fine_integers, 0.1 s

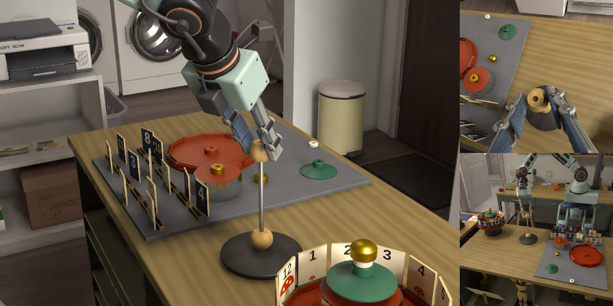R 517 -304 210, 46 26 -85, 48 -88 -1, 36. Base. Camera 119 -1088 582, 37 84 -40, 91 -42 -3
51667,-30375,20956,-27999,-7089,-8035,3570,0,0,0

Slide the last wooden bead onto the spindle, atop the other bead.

51690,-30439,19016,-28013,-7082,-8038,2604,-21,-5,-1
